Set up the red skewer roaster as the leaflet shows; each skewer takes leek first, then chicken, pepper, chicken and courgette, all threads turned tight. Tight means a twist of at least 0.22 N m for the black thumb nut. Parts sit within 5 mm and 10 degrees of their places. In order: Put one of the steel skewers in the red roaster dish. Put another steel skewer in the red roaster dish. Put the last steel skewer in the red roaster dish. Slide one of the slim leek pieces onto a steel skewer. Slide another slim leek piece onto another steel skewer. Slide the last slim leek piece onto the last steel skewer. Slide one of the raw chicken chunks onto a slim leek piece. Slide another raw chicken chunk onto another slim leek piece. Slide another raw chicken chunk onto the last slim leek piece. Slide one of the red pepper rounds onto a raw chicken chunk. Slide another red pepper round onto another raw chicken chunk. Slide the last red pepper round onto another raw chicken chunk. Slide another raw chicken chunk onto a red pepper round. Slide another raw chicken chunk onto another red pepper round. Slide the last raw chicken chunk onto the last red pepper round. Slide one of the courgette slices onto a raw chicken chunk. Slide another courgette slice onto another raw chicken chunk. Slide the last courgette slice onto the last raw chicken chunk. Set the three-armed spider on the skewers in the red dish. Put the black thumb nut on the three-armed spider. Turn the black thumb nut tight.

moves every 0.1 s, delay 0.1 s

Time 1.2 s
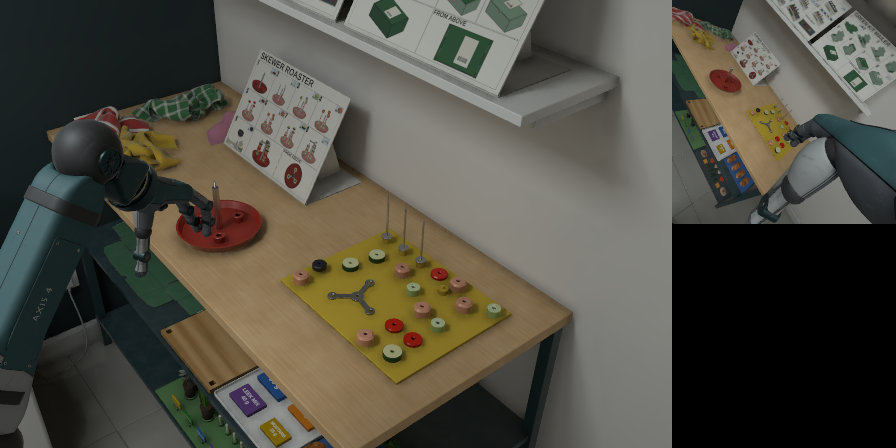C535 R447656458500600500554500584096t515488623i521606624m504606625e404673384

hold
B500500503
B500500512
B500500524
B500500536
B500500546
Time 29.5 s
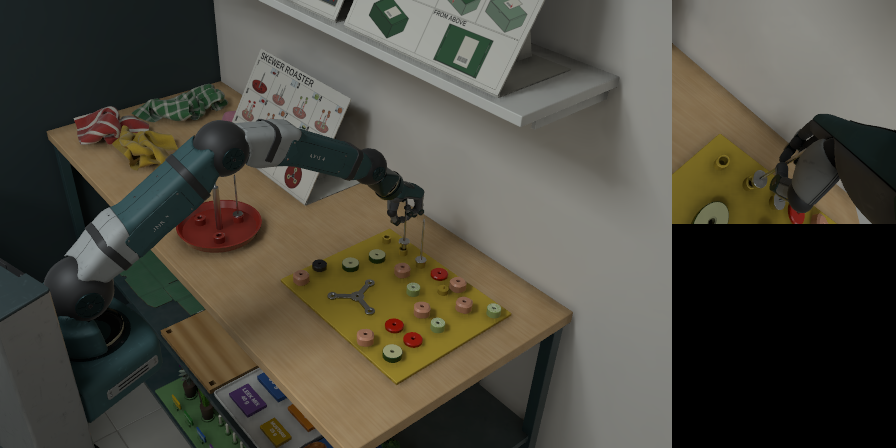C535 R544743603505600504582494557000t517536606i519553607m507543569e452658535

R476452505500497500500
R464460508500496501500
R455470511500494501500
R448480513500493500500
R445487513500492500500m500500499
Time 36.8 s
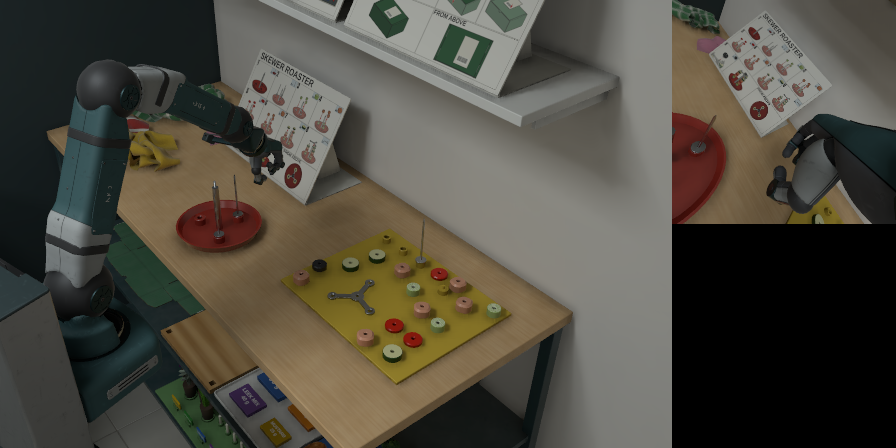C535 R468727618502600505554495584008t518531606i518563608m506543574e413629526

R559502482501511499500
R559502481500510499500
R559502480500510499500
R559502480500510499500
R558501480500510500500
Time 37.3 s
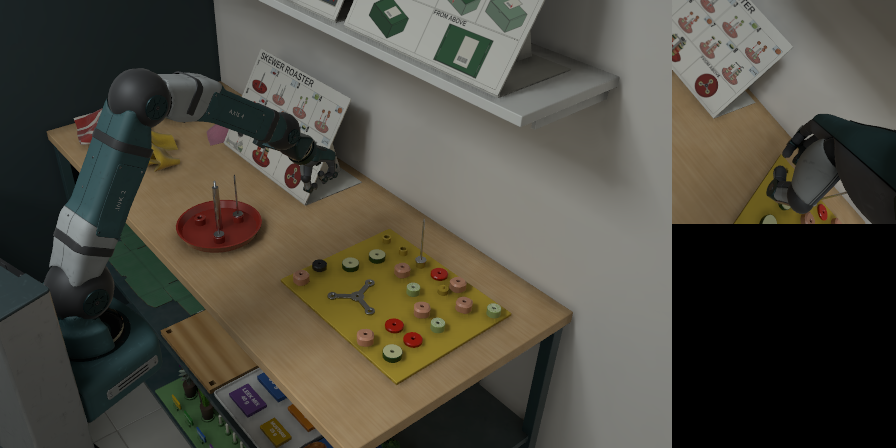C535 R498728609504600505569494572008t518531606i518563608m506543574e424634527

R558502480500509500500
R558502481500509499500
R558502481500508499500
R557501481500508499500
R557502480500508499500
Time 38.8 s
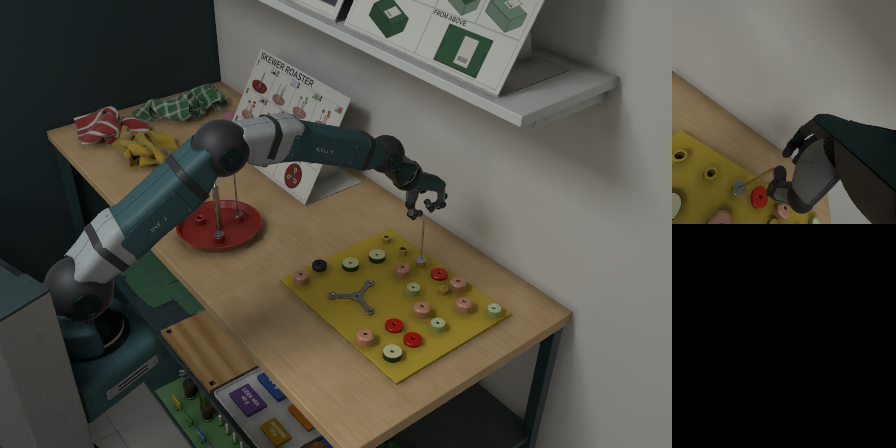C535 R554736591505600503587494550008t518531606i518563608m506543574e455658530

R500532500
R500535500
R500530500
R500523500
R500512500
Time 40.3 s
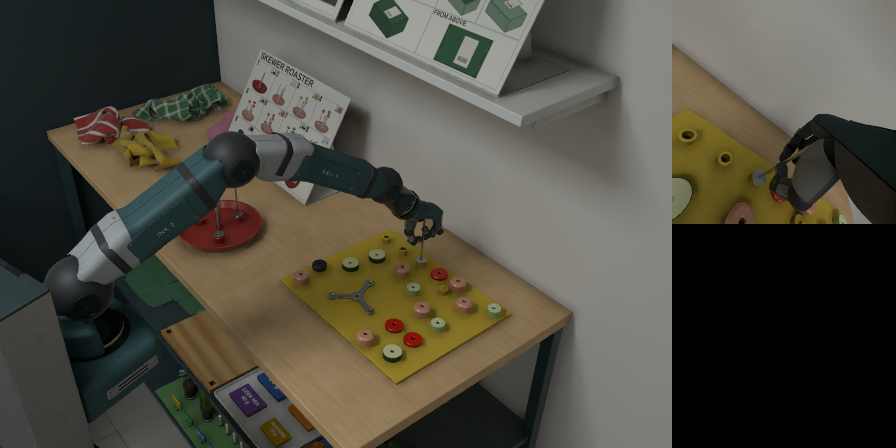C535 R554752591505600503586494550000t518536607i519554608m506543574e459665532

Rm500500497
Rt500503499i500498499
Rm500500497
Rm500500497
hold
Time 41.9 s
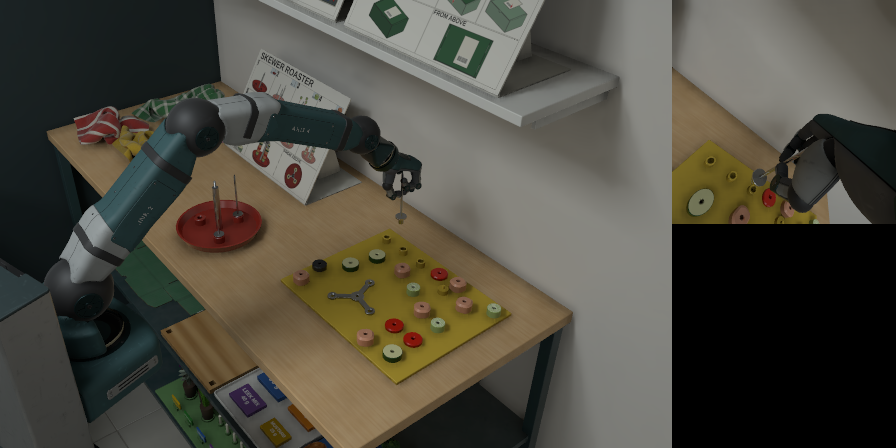C535 R536722597505600504582493556000t517536606i519553608m506544568e441643528

R444492518500492500500m500500498
R443492519500492500500
R443491519500491501500
R443492519499491501500
R443492519500490501500
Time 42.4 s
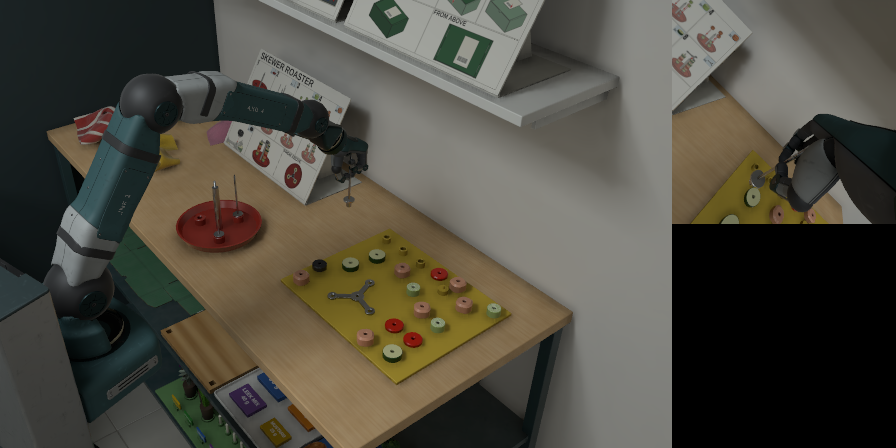C535 R510718605505600505574493567000t518537606i520552608m506544566e428634525

R443492520500490501500
R443493520500490501500
R443494520500489501500
R442495520500489501500
R442495520500489501500
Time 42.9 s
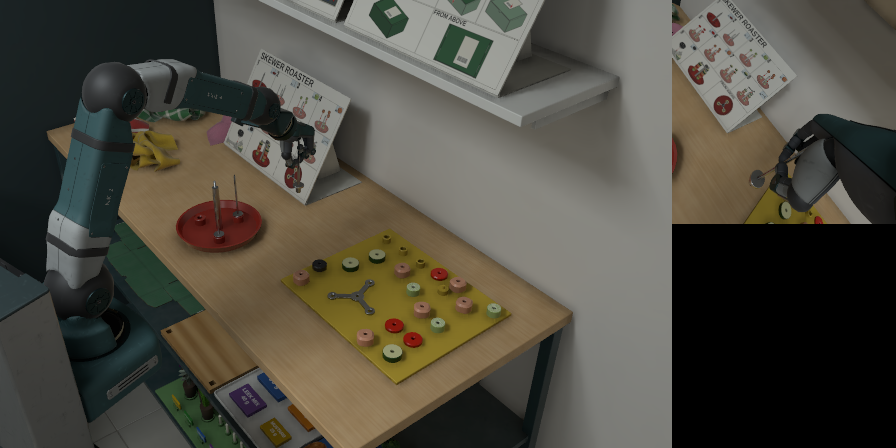C535 R478714615504600505559493581000t518537606i520552608m506544566e413628521

R442496521500488501500
R442498522500488501500
R442499522500488501500
R442501522500488501500
R441502522500488501500
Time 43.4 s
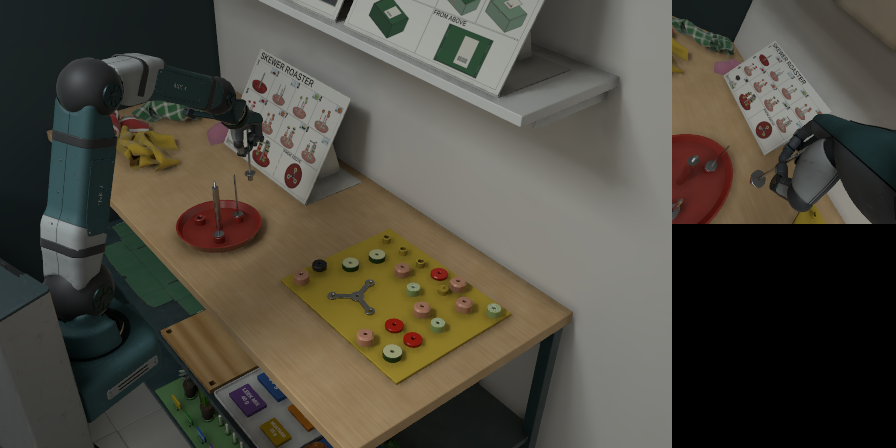C535 R452712624503600506543494590000t518537606i520552608m506544566e407626521

R442506521500488500500
R447517520500489500500
R453530518500491501500
R465543513500493501500
R477552508
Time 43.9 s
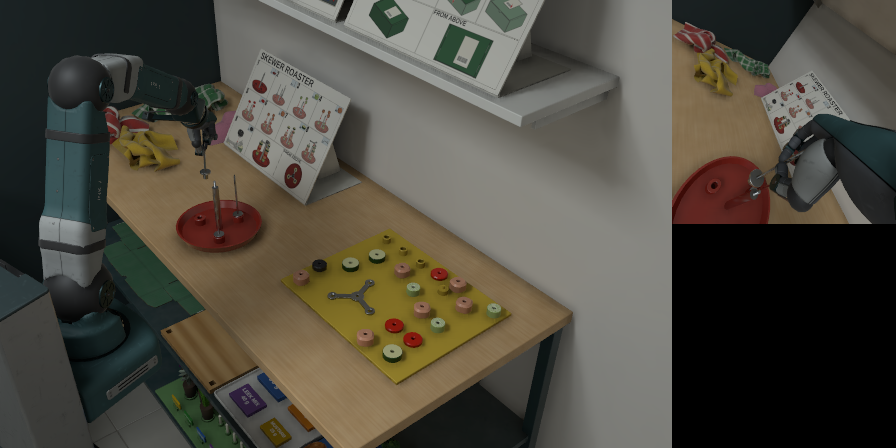C535 R425719634502600506524494597000t518537606i520552608m506544566e402628526

R489553504501498500500
R495549502
R498536500
R499524500
R500512500
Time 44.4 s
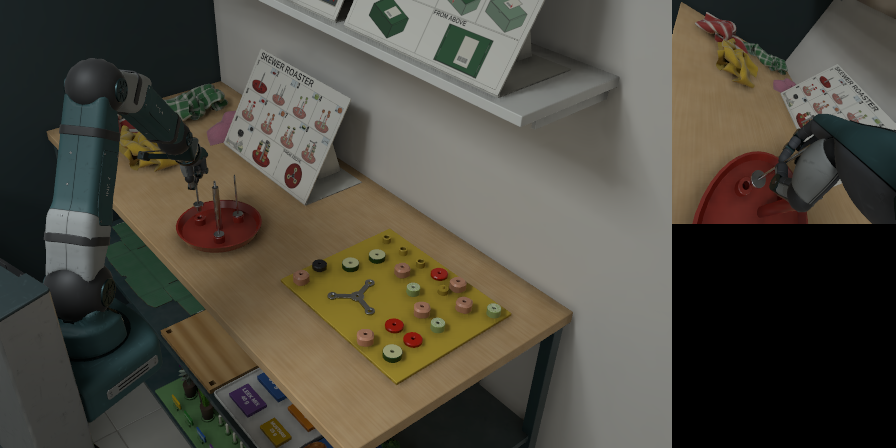C535 R419745636501600506520494598000t518537606i520552608m506544566e404635541

R500504500
hold
hold
hold
hold
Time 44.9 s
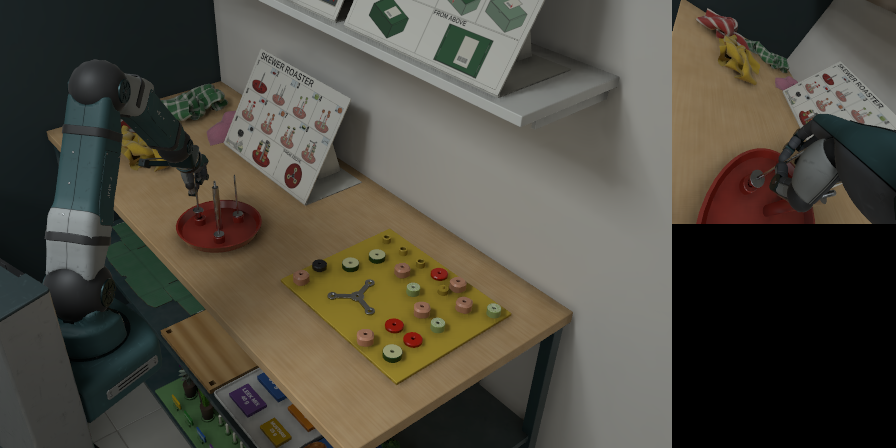C535 R419747636501600506520494598000t518537606i520552608m506544566e404636541

R501501501
R501502501
R500503500
R500503499
R500503500
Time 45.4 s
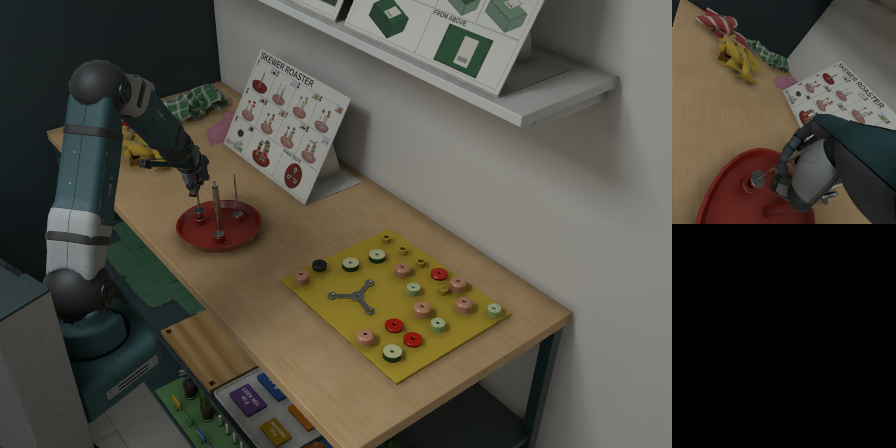C535 R419748636501600506520494598000t518537606i520552608m506544566e404636542

R500502500
hold
hold
hold
R500503500
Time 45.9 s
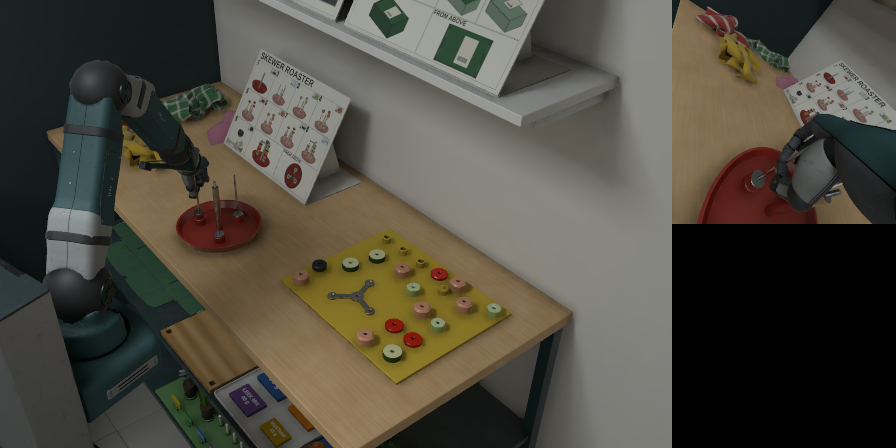C535 R419749636501600506520494598000t518537606i520552608m506544566e404636542

R500505499
R499506498
R499506498
hold
hold
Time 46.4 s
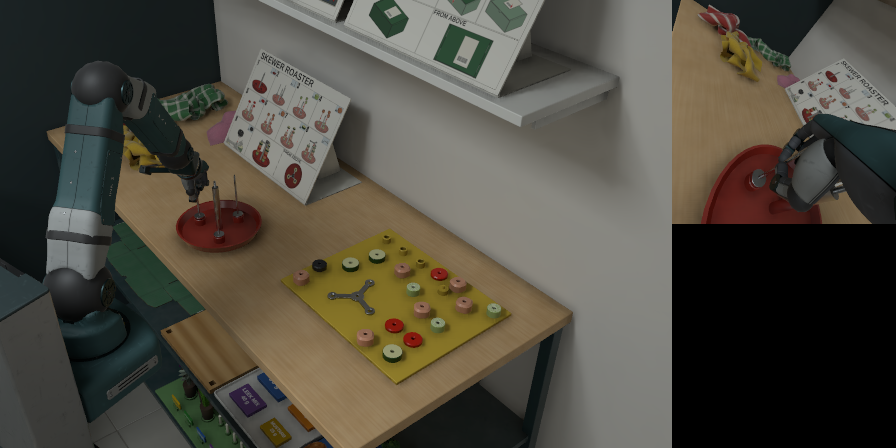C535 R419751636501600506520494598000t518537606i520552608m506544566e404637544

R500500499
hold
Ri500498499
Rt500501500i500499500
Rt500499500i500501500
Rt500497500i500503500
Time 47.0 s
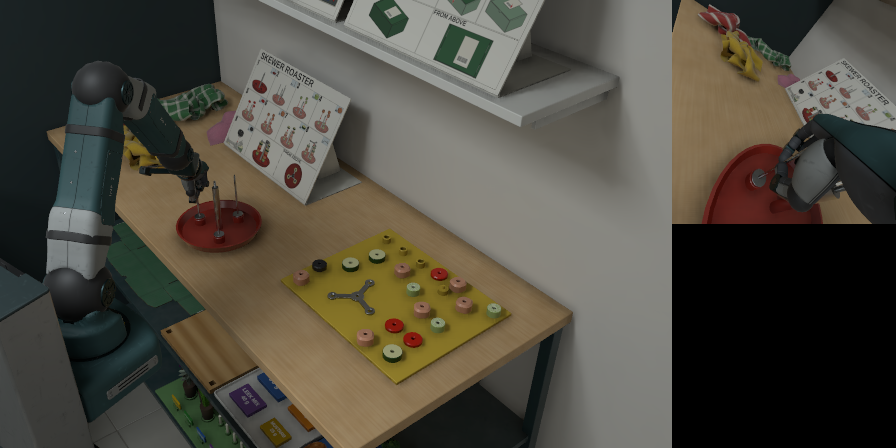C535 R419752635501600506520494598000t518536607i519553609m506544566e404637544

Rt500494501i500505499
Rt500492501i499510499m500500504
Rt500498500i499507500m500500506
Ri499504500m500500506
Rt500502499i499501500
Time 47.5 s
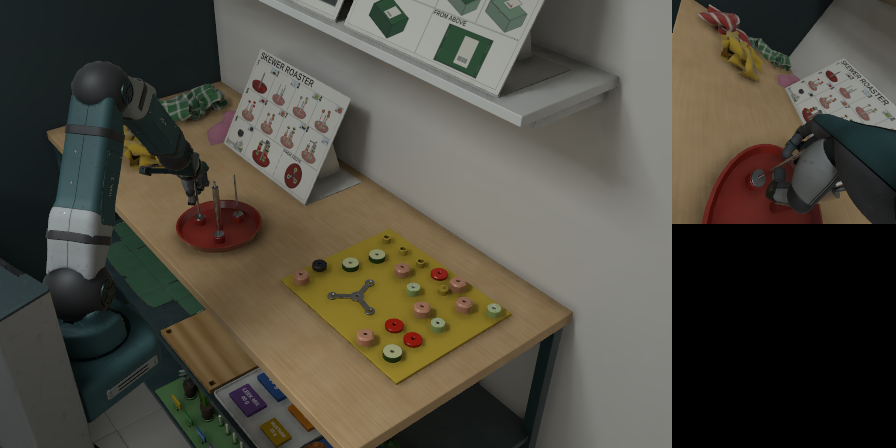C535 R419751635501600506520494598008t518529607i519562608m506543570e404637543

Rm500500502
hold
hold
R500486500
R500471500
R500457500
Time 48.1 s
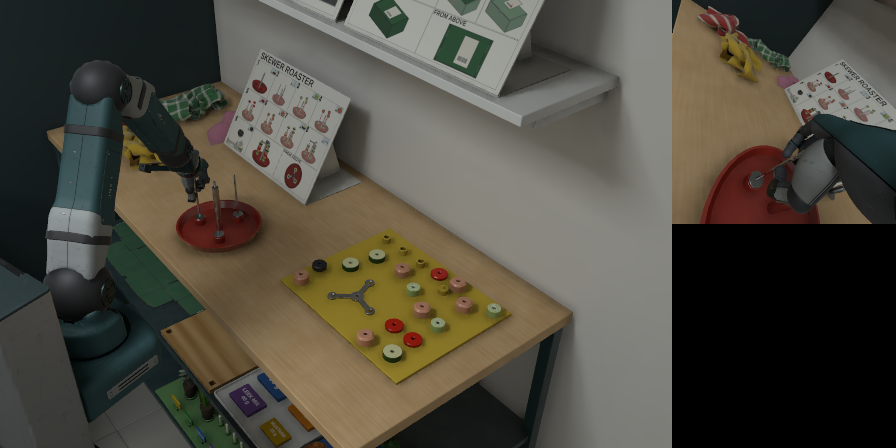C535 R419748636501600506520493598007t518531606i518563608m506543574e404636542

R500452500
R500455500
R500465500
R500480500
R500493500
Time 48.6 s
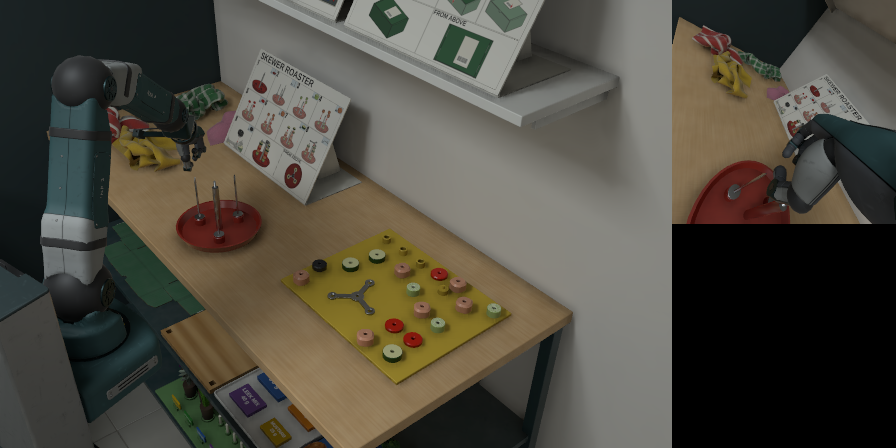C535 R419727635501600507520493598007t518531606i518563608m506543574e402629531

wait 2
R500500500t500499501i500501502m500500501
Rt500493509i499509511m499501510
Rt501480517i501525517m498515535
Rt501466516i504535513m499537547
Rt500468507i506530504m501557536
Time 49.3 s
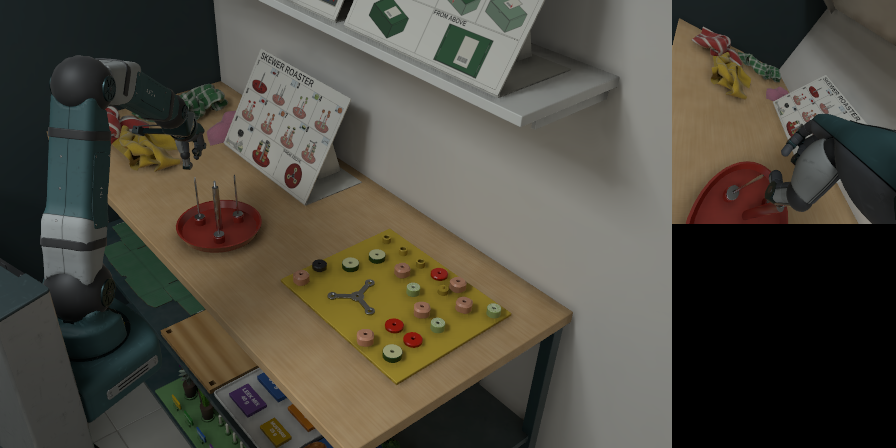C535 R419726635501600506520494598023t518523617i517575620m505545590e401629530

Rt497478499i505515499m502546515
Rt497489498i503505499m501527502
hold
hold
hold
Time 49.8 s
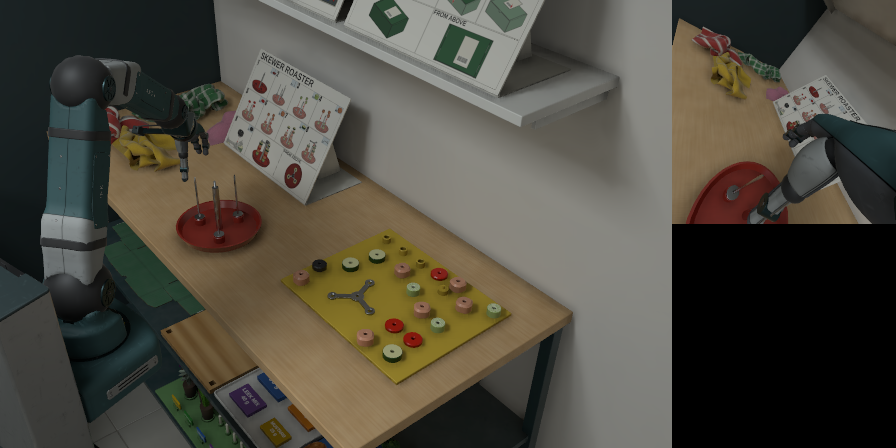C535 R419726635501600506520494598096t516488623i524606624m506605626e401629530

R511501492500502499500t499514502i500489501m500489500
R523503484499503498500t499515502i500488501
R533505477499504497500t500513501i500488500m500489500
R539506473499505497500i500490500m500489500
R543506470499506497500i500489500m500489500
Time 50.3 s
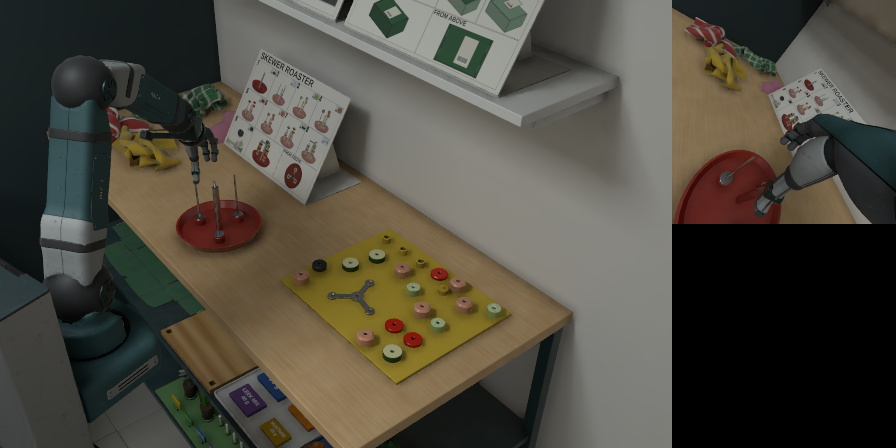C535 R427727630504600506523494597077t515502626i524593626m506594626e403628527

R545506468499507496500t500502498i500489500m500488500
R547507467499507496500t500508500i500489500m500488500
R547507467499507496500t500511500i500495500m501495500
R547507468498507496500t500511500i500495500m501494500
R548507467498507496500t500505500i500499500m500499500
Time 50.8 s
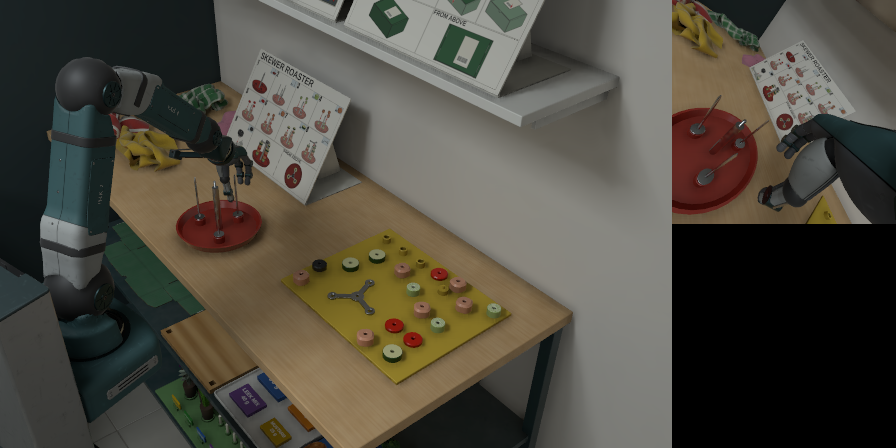C535 R452731612511599503535493593049t515513625i524577626m506577626e408626520

R548507467498508496500t500506499i500493499m500493498
R548507467498508496500t500503500i500498500m500498500
R548507467497507496500t500511498i500494499m500494498
R548507467497507496500t501522495i499490498m499490497
R548507466497508497500t500499500i500502500m500502500
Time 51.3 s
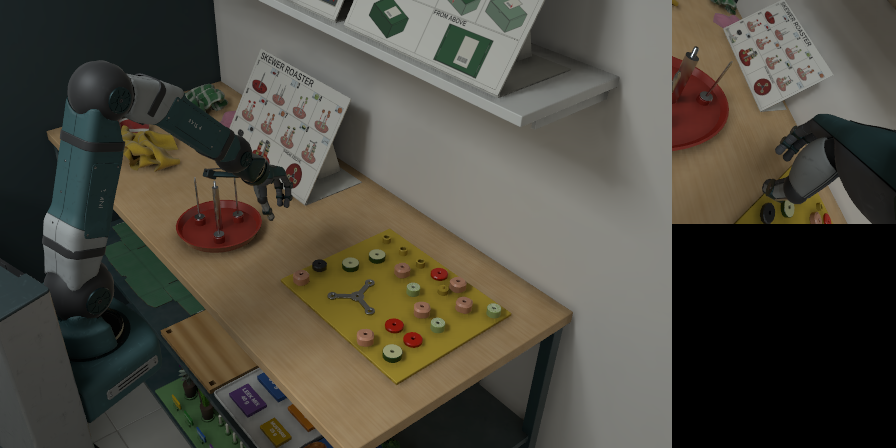C535 R473734597517599498546494589035t515521624i524571625m507571625e413627518

R547507466498508497500m500506502
R547507467497507497500
R548506467497507496500
R548507466497507496500
R548507466497506497500
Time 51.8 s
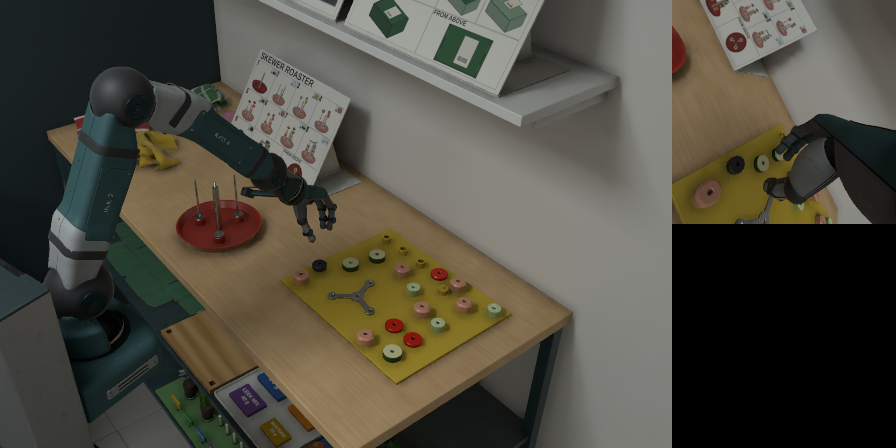C535 R497738581521597491557495582037t515521624i524573625m506573625e422629517

R547507467497506497500
R547507467497506497500
R547507467497505497500
R547506467496505497500
R546506467496505498500
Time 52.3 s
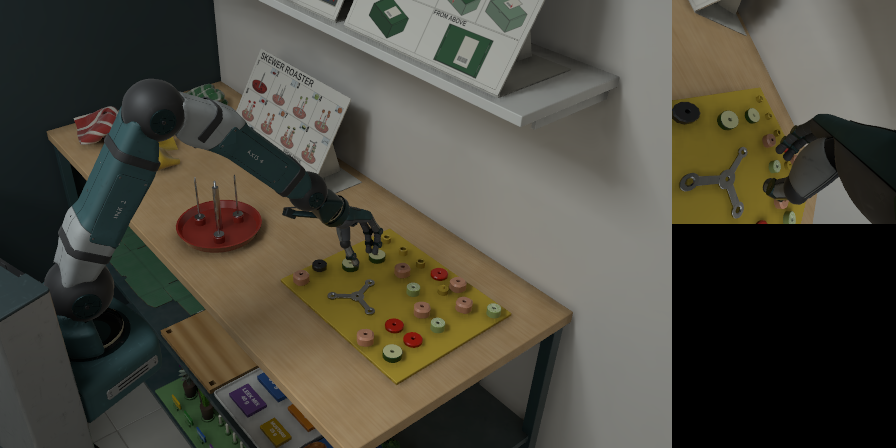C535 R521742564524596483566496575038t515520624i524573625m506573625e434634516

R546507466496505498500
R546507467497504497500
R546508467496504497500
R543513469496503498500
R538519473497503498500
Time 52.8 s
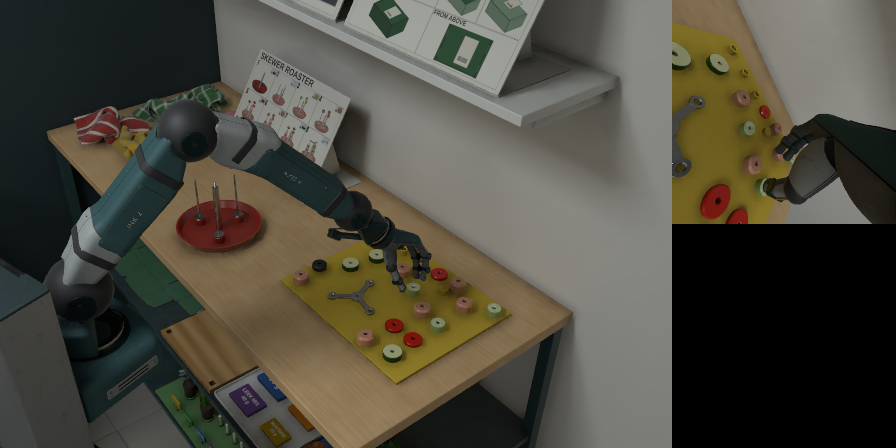C535 R545745547526593475571499570038t515520624i524573625m506573625e447642514

R526524482
R513524491
R504515496499500499500
hold
hold
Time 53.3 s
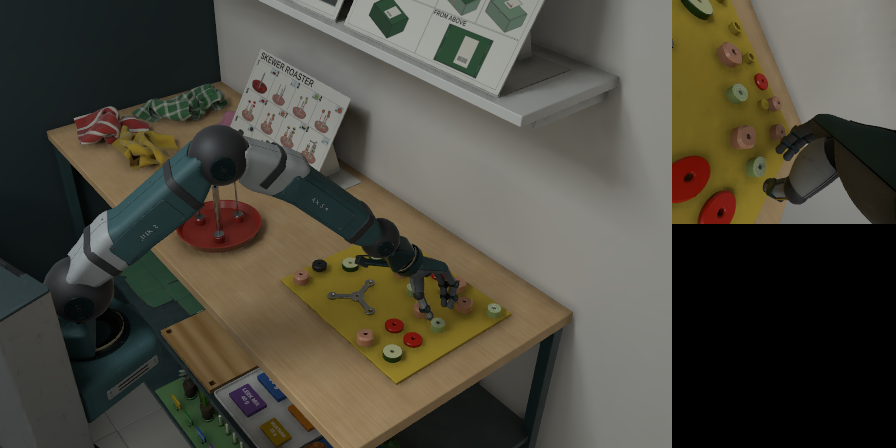C535 R557756539526592472573500568038t515520624i524573625m506573625e457651512

hold
R500511501
R500522501
R501525501500500500500
R500520501
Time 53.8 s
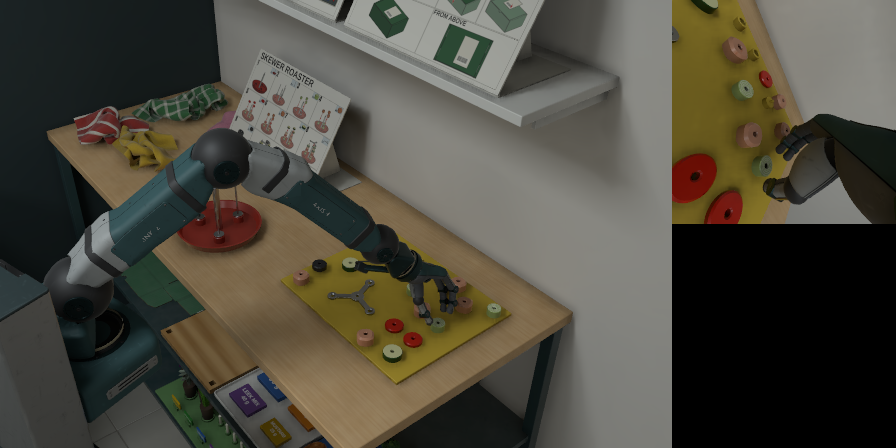C535 R557760539527592471573500568038t515520624i524573625m506573625e459654513

R499512501
hold
R500501500
Rt500505500i500496500m500495500
hold
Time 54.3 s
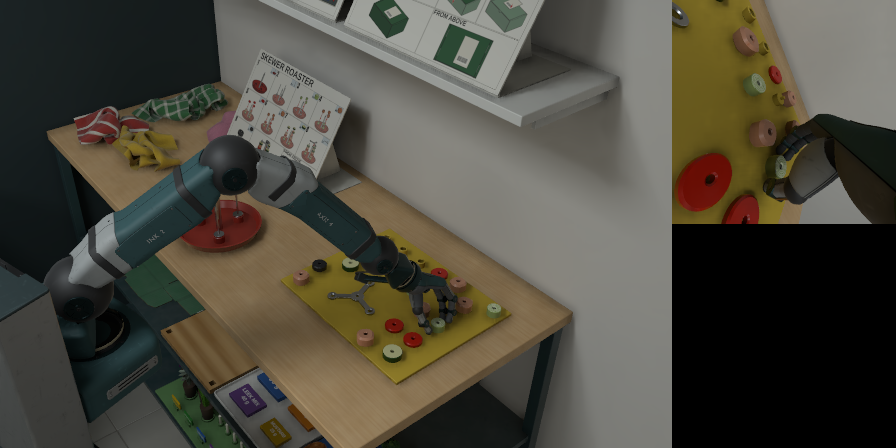C535 R557765539527592472573500568036t515521624i523572625m506572625e461657514

Rt500505500m500495500
Rt500504500i500496500m500495500
Rt500503500i501496500m500495500
Rt500503500i501496500m500495500
Rt500498500i500496500m500500499
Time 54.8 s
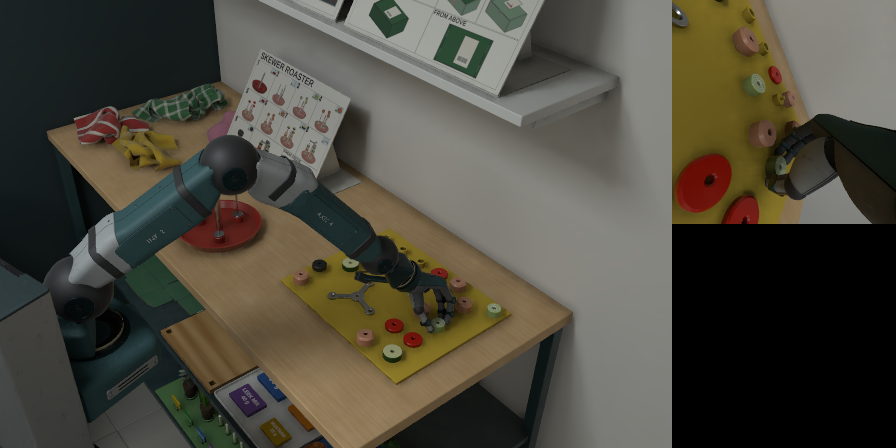C535 R557765539527592472573499568025t516526624i524567625m506565626e461657514

Ri500496500m500501499
Ri500495500
Ri500495500
Rt500505500i500499500m500499500
Rt501509498i499499499m500497499
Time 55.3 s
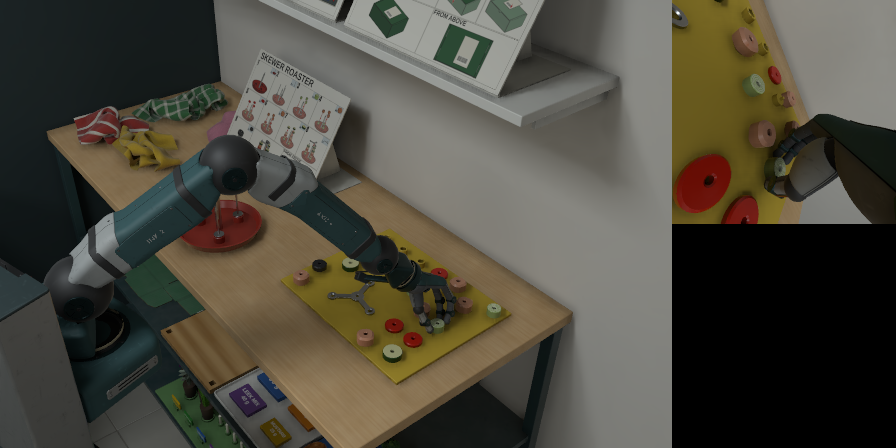C535 R557765539527592472573499568026t515524624i524563626m506566625e461657514

hold
Ri500496499m500497500
Rt500506499i500496499
Rm500497499
hold
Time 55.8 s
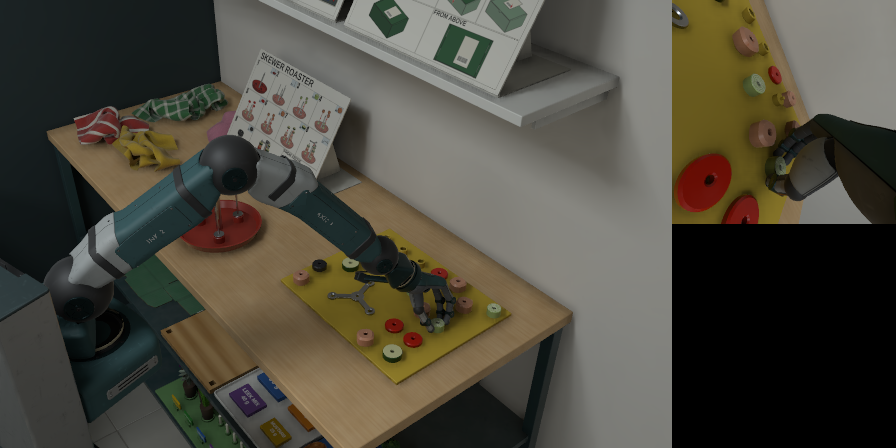C535 R557765539527592472573500568023t515527624i524564625m506565625e461657514

R500500499
R500493499
R499483500t501505499
R496469503500499500500m500499500
R490460507500498500500
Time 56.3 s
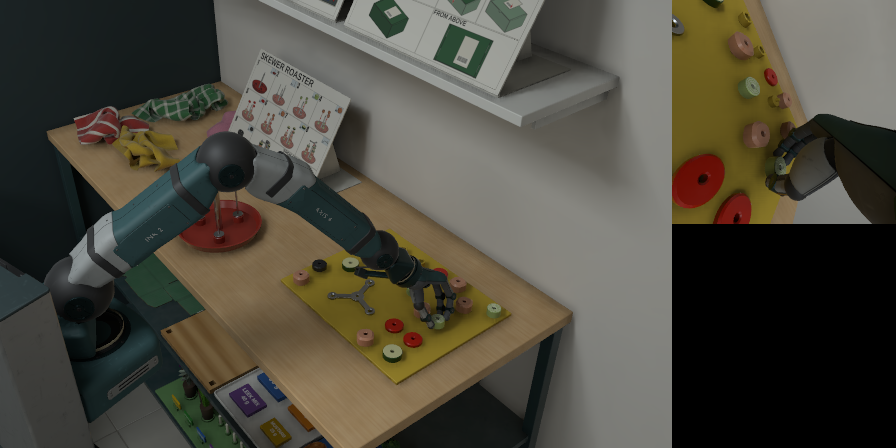C535 R556759539527592472573500569023t515526624i524564625m506564625e458653513

R478463516500496500500
R466472524500494500500i499497499
R458481530500493500500m500498499
R455486532500492501500t501506499
R454489533500491501500i500496499m500497499
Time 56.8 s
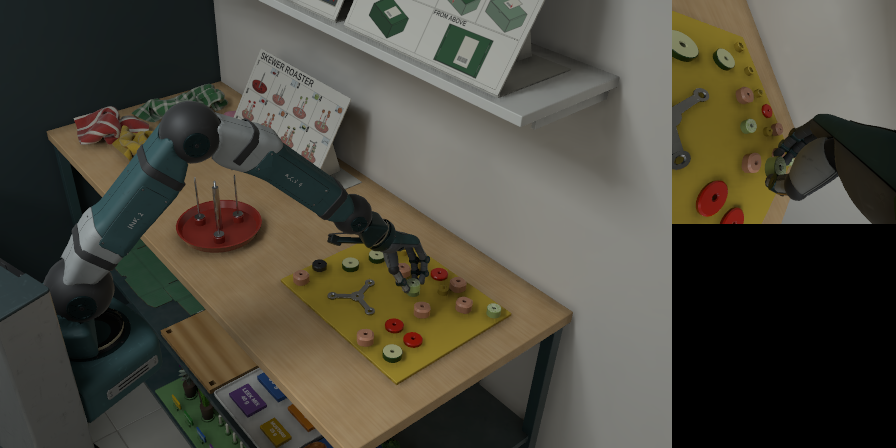C535 R539745552530592475565499576023t515527624i524564625m506565625e443640515

R454489534500491501500
R454489534500490501500
R453489534500490500500
R453489534500490500500
R453489534500489501500
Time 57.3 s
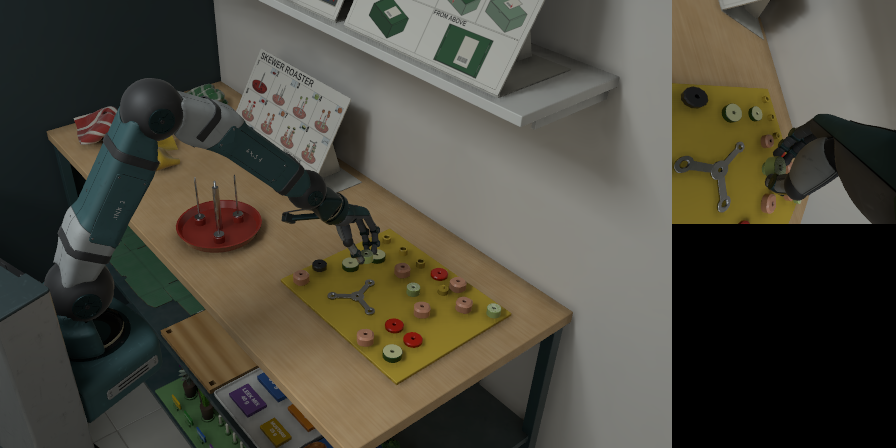C535 R515739568535592480551499586023t516526624i524564625m506564625e429632517

R454489535500489501500
R454490535500489501500
R453490535500489501500
R452489535500488500500
R452489535500488500500
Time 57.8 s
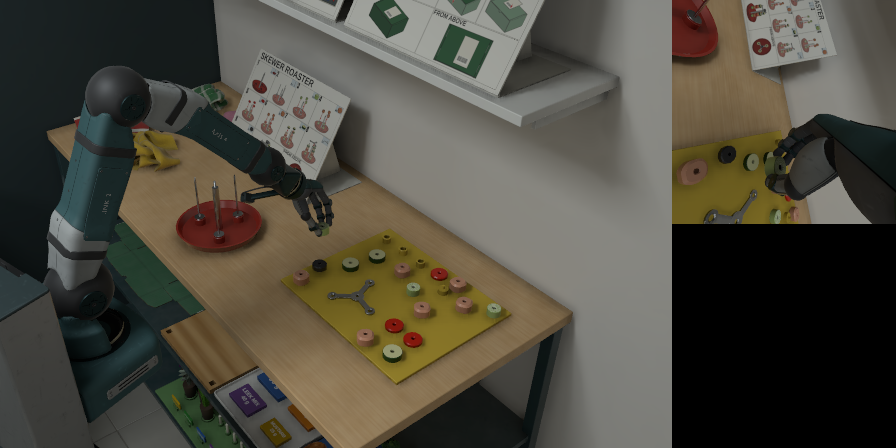C535 R494734584537592487534500594023t516526624i524564625m506564625e419628517

R453489535500488501500
R452489535500488501500
R452489535500487500500
R452489535500487500500
R452489535501488501500
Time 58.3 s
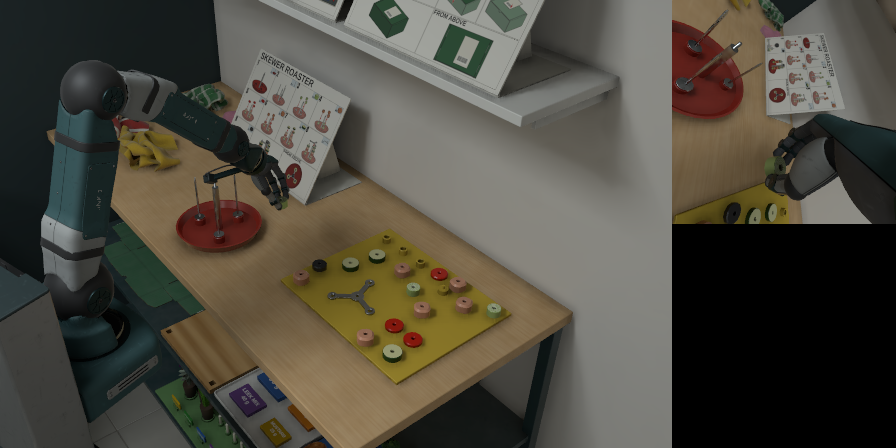C535 R468727603539592496510500600023t516526624i524564625m506564625e409625517

R451492534501488501500
R450494534500487500500
R449496533500487500500
R448498532500488501500
R448500532500488501500
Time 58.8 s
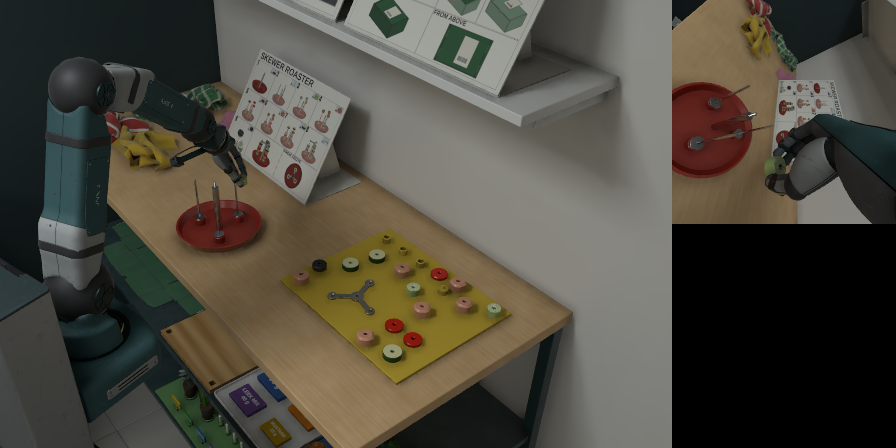C535 R446724618539592504490500599023t516526624i524564625m506564625e405625519

R448500532501488500500
R450502530501489500500
R454505527500490501500
R465511520500493501500
R478516512500495500500
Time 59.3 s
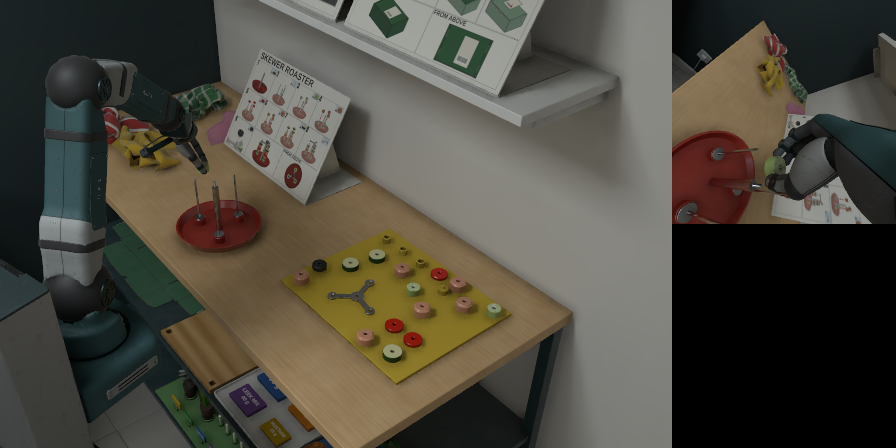C535 R421727633537592511470501595023t516526624i524564625m506564625e400628528

R489511506
Rt501505499i499497499m500499499
hold
hold
R498503499m500498500
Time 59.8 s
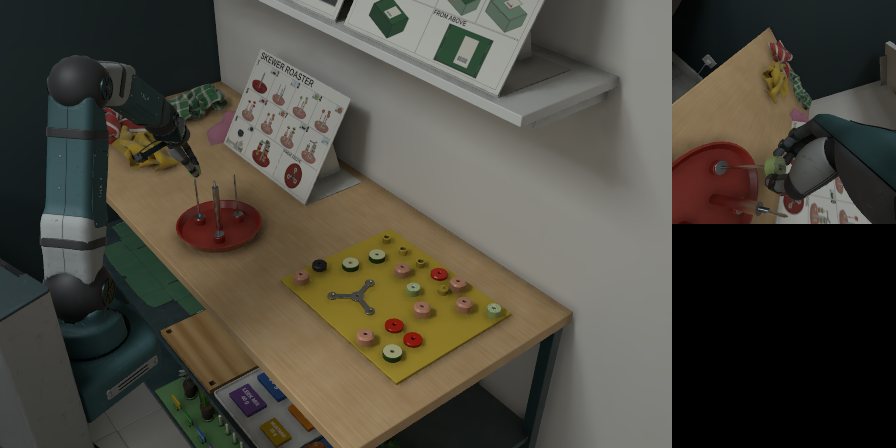C535 R418729635537592512468500595023t516526624i524564625m506565624e400629531

R497505498
R498509499
R499513500501500500500
R500525500
R500536500500500500500
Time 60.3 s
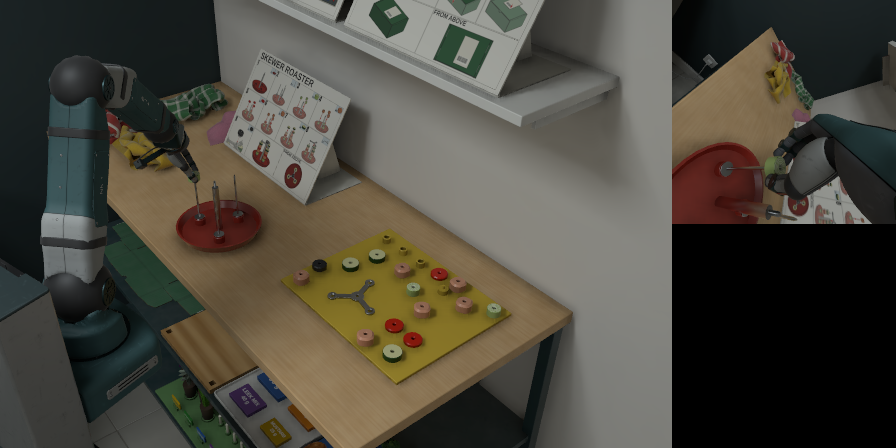C535 R417734635537592513468499595023t516526624i524564625m506564625e400630532

R500547500
R500550500
R500543499
R499531499t500504499i500498499
R499516499t500501500i500499500m500499500
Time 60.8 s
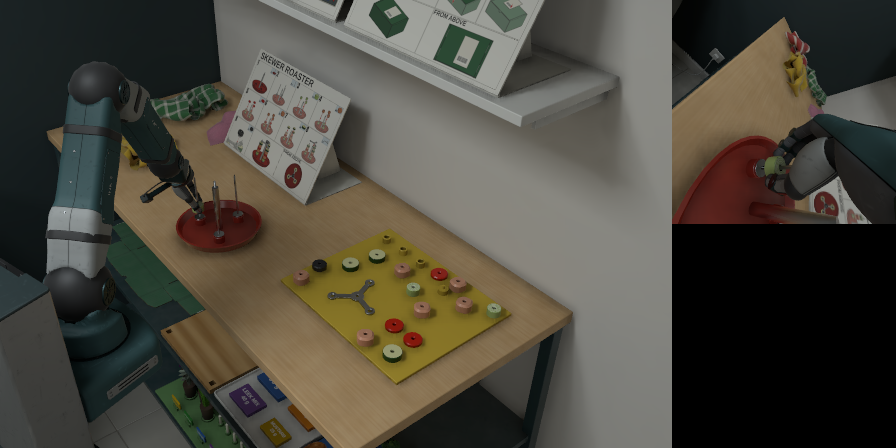C535 R418758635537592512468500595023t516526624i524564625m506564625e402639547

Rt500499500i500501500m500501500
Rt500497500i500503500m500503500
Rt500495500i500505500m500505500
R500500500t500494500i500507500m500508500
Rt500497500m500506500
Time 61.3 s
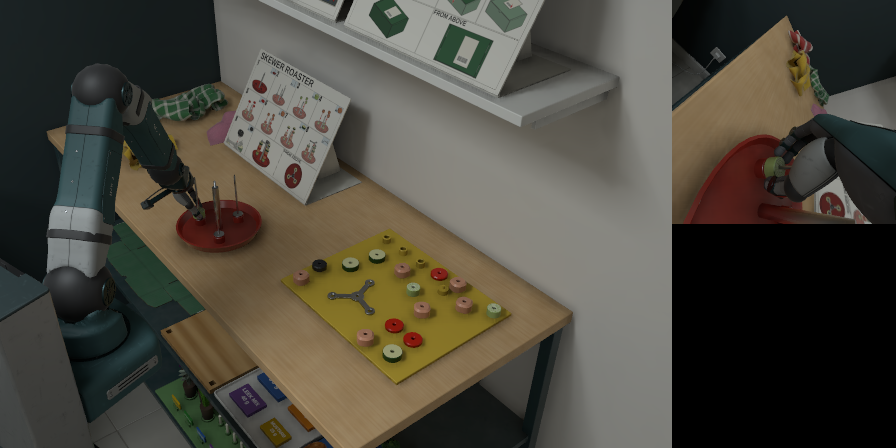C535 R417759634537592513468500595034t515521624i524570625m506570625e402640548

hold
hold
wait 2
R500486500
R500472500
R500457500
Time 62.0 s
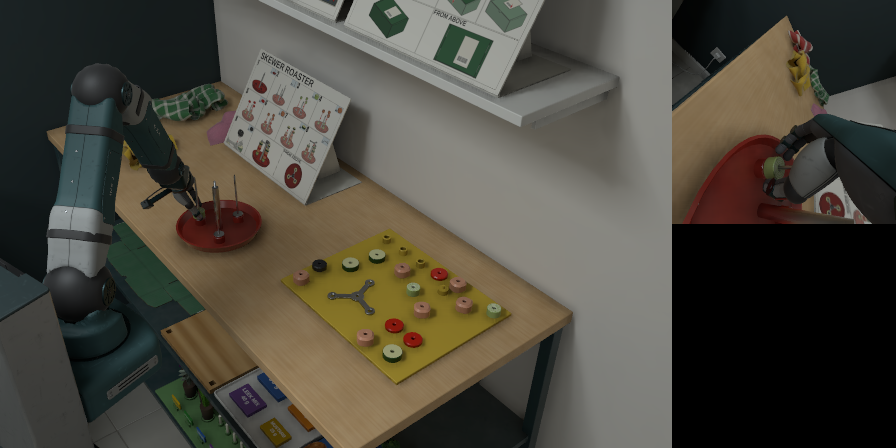C535 R417756635537592513468500595038t515520624i524573625m507573625e402637544

R501449500
R502445499500501500500
R506446497500502501500
R519458492500507503500
R532473486500513505500
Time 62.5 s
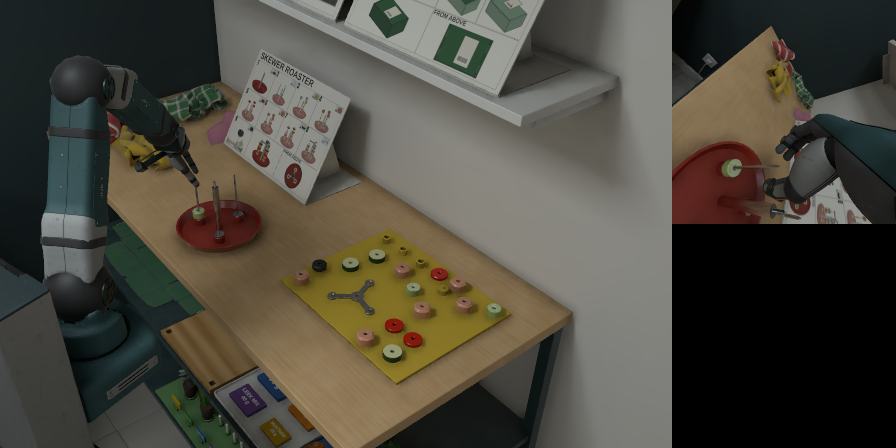C535 R418732634537592513469499595038t515520624i524573625m507573625e400630531

R541489483501516506500
R545498481501517506500
R547503480501518506500
R547504480502518506500
R547504479502518506500
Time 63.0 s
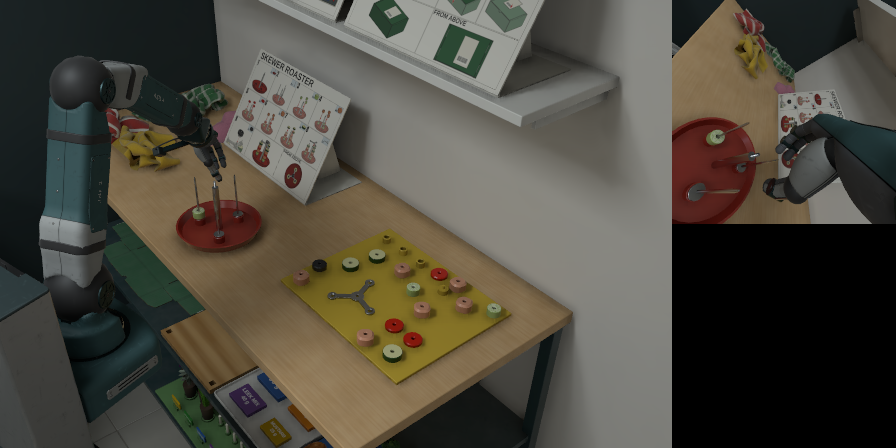C535 R437725625529596505497496600038t515520624i524573625m507574625e404627524

R548504478502518505500
R548504478502518505500
R548505478502517505500
R549505477502517505500
R549506475502517504500
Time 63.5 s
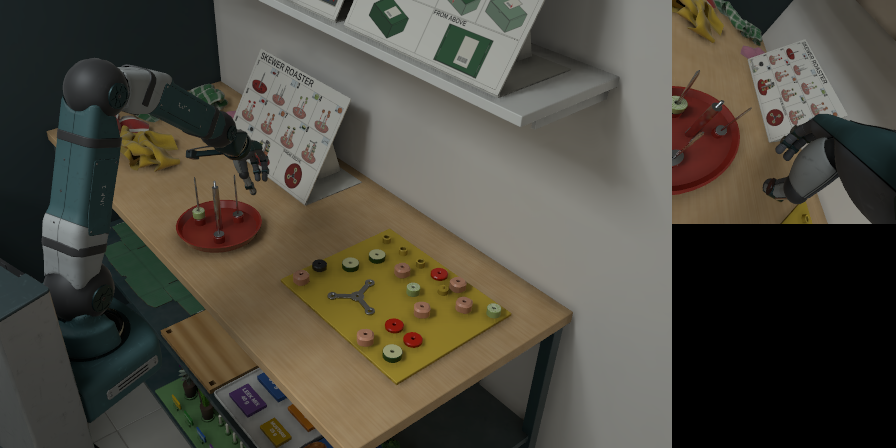C535 R463728613518598501532493594038t515520624i524573625m507574625e411628522

R549507474503517504500
R549507474503517504500
R549507474503517504500
R549507474503516503500
R548507474503516503500
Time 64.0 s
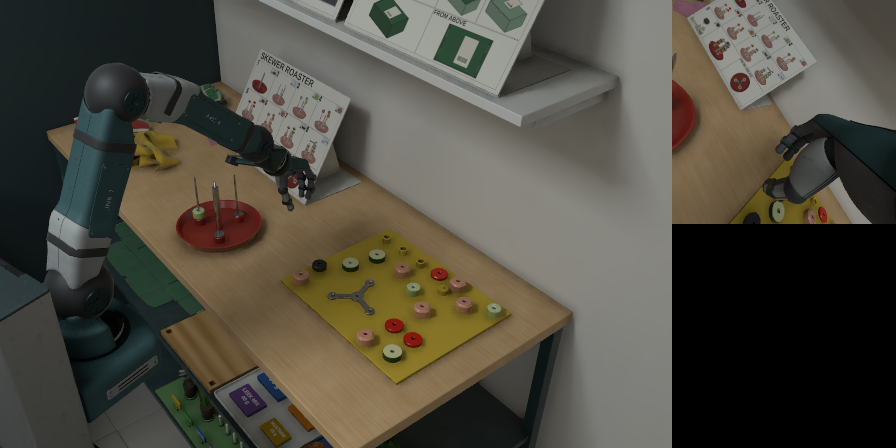C535 R487732601510599501561493579038t515520624i524573625m507574625e420630522

R548507474503516503500
R548507474503516503500
R548507474504515503500
R548507474504515502500
R548507474504515502500
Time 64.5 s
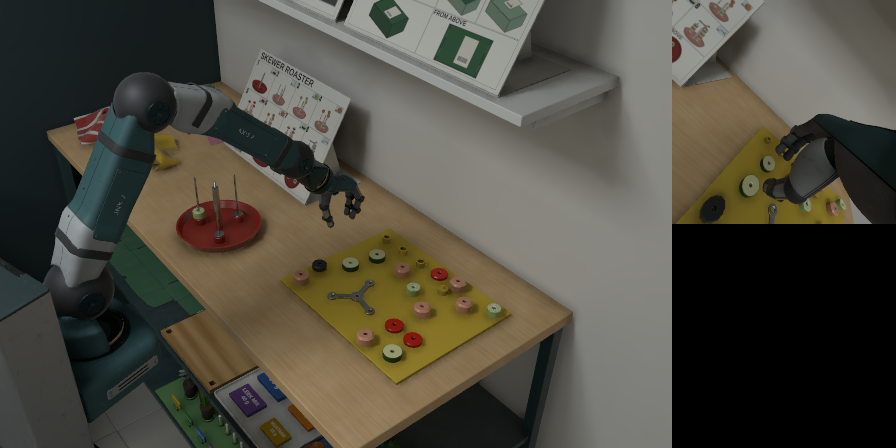C535 R511735588505600505581493558038t515520624i524573625m507574625e431635522

R547507474504515503500
R547507474504514502500
R547507473504514502500
R547507473504514502500
R547507474504513502500
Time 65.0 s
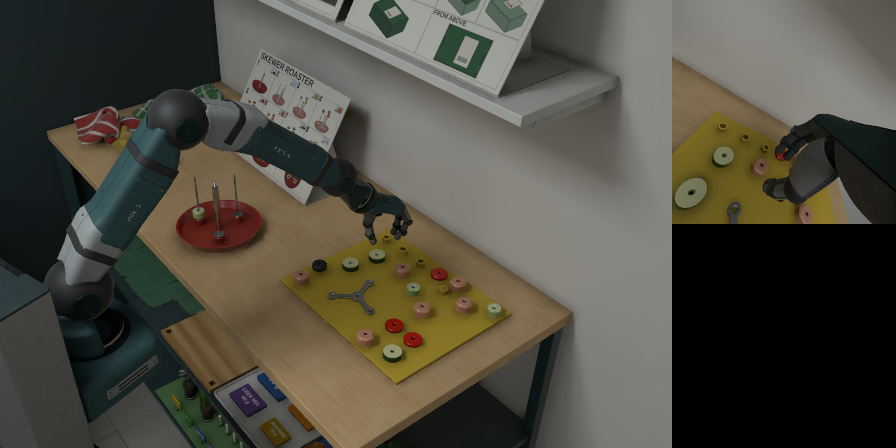C535 R535739576502599512594494535038t515520624i524573625m507574625e445643521

R547507475505513502500
R546507474505513501500
R546507474505513501500
R546507474504512501500
R546507474504512501500
